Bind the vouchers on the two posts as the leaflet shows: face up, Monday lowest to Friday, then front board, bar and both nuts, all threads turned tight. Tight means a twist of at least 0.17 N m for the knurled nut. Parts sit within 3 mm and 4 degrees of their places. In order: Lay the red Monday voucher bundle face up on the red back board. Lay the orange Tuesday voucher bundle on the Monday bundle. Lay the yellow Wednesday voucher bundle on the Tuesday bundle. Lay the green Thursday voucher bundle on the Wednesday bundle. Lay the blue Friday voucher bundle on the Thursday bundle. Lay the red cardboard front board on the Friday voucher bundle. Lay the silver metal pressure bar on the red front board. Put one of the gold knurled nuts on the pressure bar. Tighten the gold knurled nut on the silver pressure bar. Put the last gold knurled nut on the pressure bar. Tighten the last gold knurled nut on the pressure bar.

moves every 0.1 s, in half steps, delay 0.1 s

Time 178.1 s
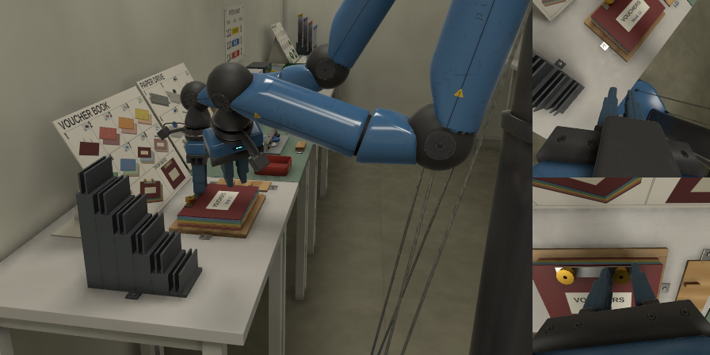C520 R459623566500600500500500600032e534544549 L485589489498585553593482531015e562553436

R501500499500416500500
R501498501500400500500
R501498501500400500500
R500500500500400500500
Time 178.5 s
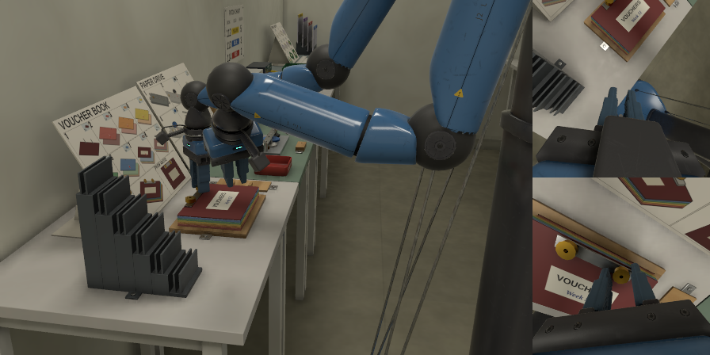C520 R459623566500600500444500583032e534544549 L485589489498585553593482531015e562553436

R500500500500400500500
R500498500500398500500
R501498499500398500500
R501500499500400500500
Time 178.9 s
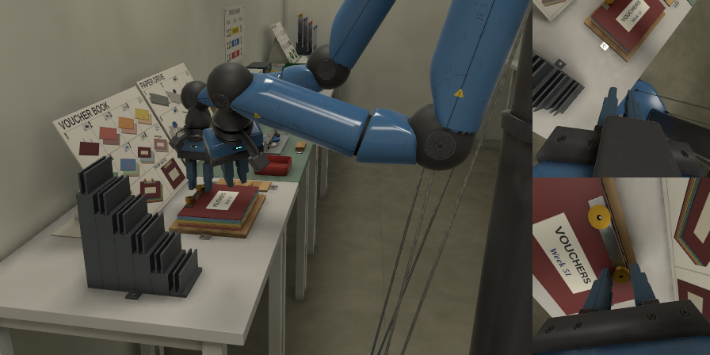C520 R459623566500600500402500521032e535544549 L485589489498585553593482531015e562553436

R500500500500400500500
R500498500500400500500
R500498500501406499484
R500500500501436499500
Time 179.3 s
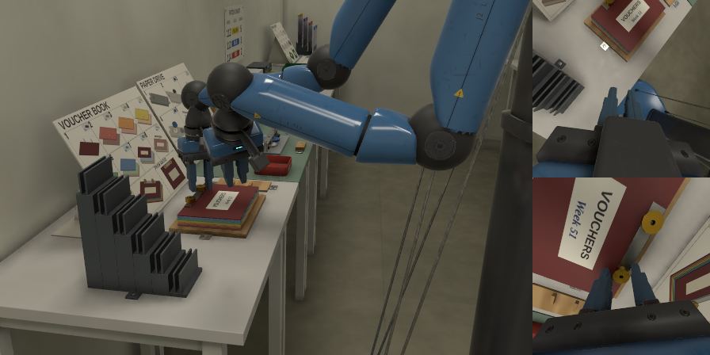C520 R459623566500600500415500448032e535545549 L485589489498585553593482531015e562553436

R500500500499478499500
R501498501500530500500
R500498500500572500500
R500500500500590500500
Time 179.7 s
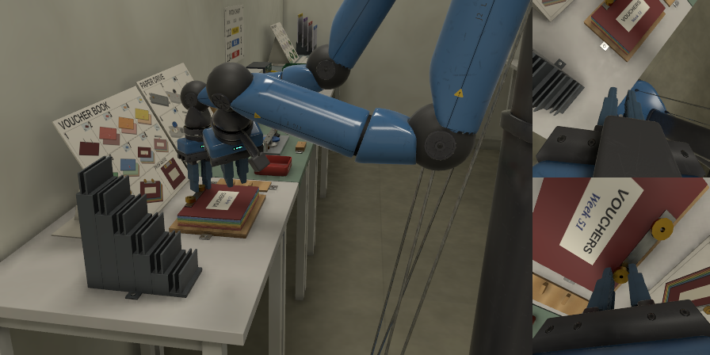C520 R459623566500600501416500446025e534544549 L485589489498585553593482531015e562553436

R500500500500594500500
R500500500500594500500
R500500500500592500500
R500498500501592501500
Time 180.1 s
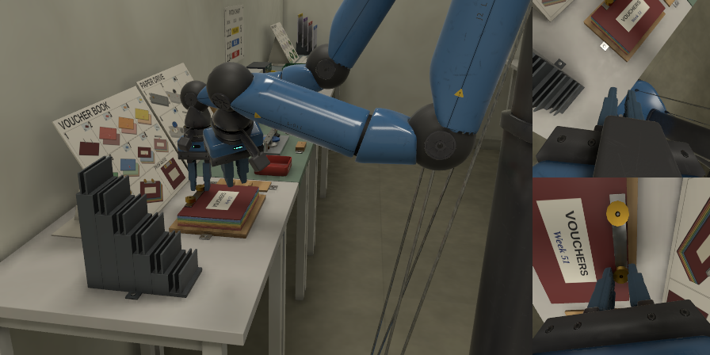C520 R459623566500600500401500513024e534544549 L485589489498585553593482531015e562553436

R500498500501592501500
R501500499500584500500
R500500500500574500500
R500500500500558500500
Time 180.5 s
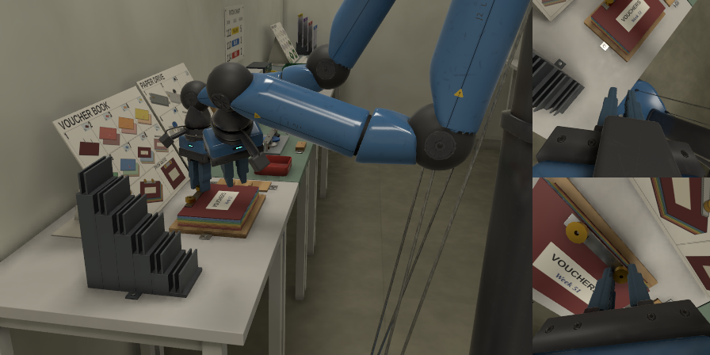C520 R459623566500600500429500571024e534544549 L485589489498585553593482531015e562553436

R500500500500544500500
R500500500500526500500
hold
hold
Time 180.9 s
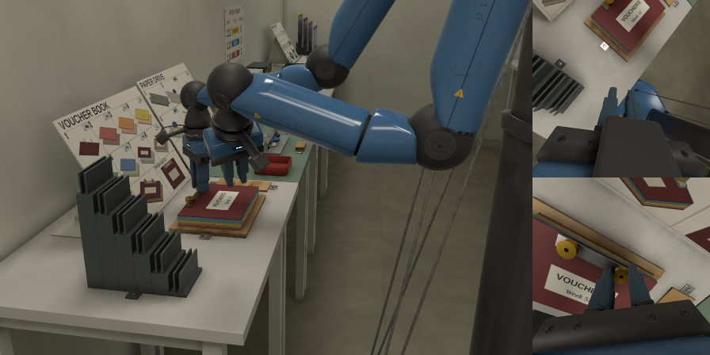C520 R459623566500600500451500587024e534544549 L485589489498585553593482531015e562553436

R503498500500502500510
R503498500500502500508
hold
hold
hold
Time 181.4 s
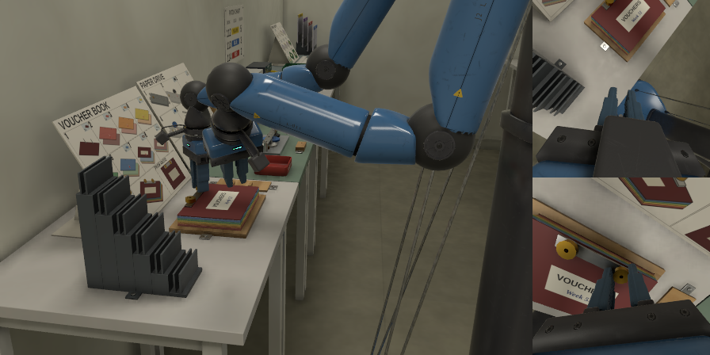C520 R459623566500600500451500587025e534544549 L485589489498585553593482531015e562553436

R500500500
hold
R497492500
R500482500
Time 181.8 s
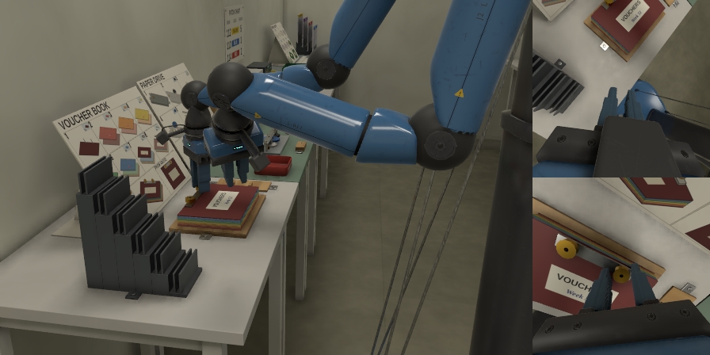C520 R459623566500600500451500587032e534544549 L486589489498585553593482531015e562553436

R506468497500500506500
R511456497498500510500
R520448495498502516500
R530444493497502523528
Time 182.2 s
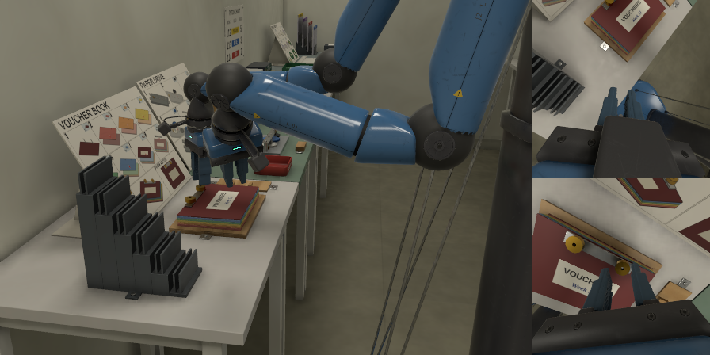C520 R460617565497600500451499587032e539547548 L485589489498585553593482531015e562553436

R537444492497502528500
R538442491495502532500
R540442489495502532500
R540442489495504532500
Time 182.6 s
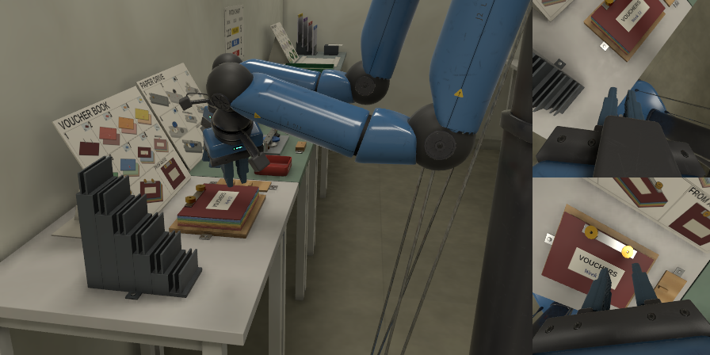C520 R467604564476597497454491588042e558553544 L485589489498585553593482531015e562553436

R538446491497504531500
R533452493495502527500
R523466495497502520500
R513478496498502513500
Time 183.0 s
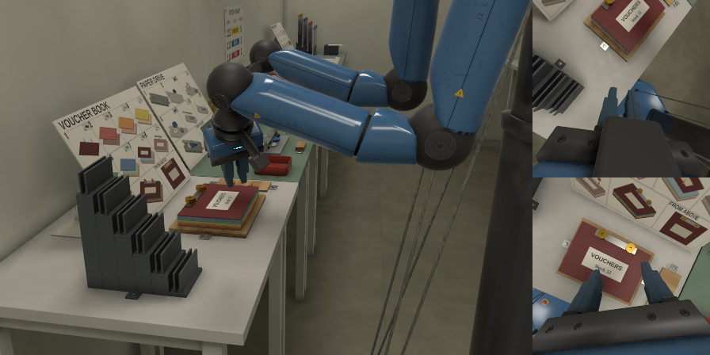C520 R475592562455589495459484590060e576555539 L486589489498585553593482531015e562553436

R507490499500500506500
hold
hold
hold
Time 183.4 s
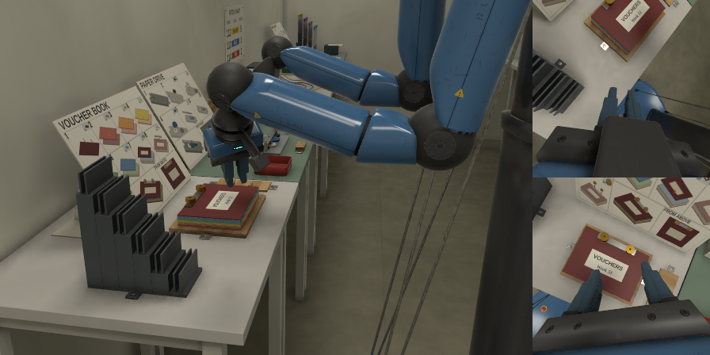C520 R477589561450587495460482590060e580555538 L485589489498585553593482531015e562553436

hold
hold
hold
hold
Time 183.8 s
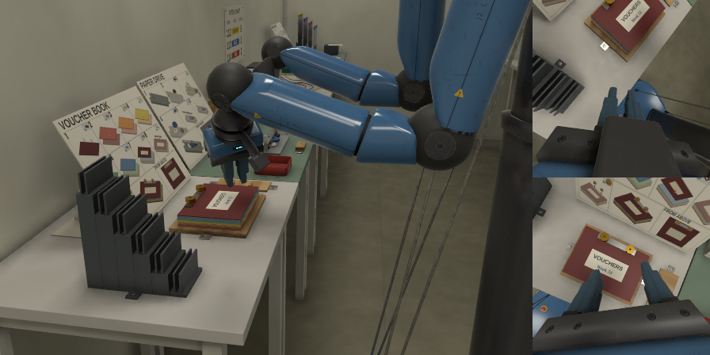C520 R477590561450587495460482590060e580555538 L485589489498585553593482531015e562553436

hold
hold
hold
hold
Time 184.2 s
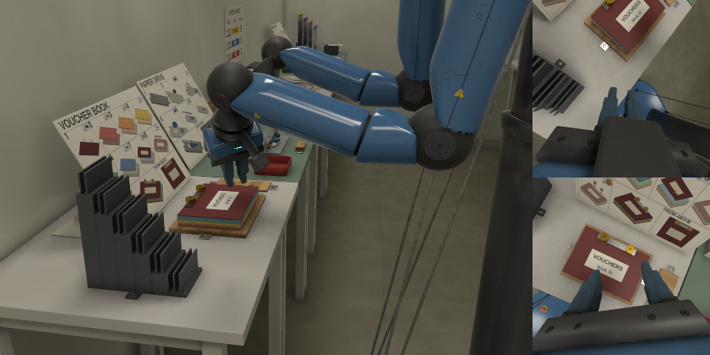C520 R477590561450587495460482590060e580555538 L485589489498585553593482531015e562553436

done
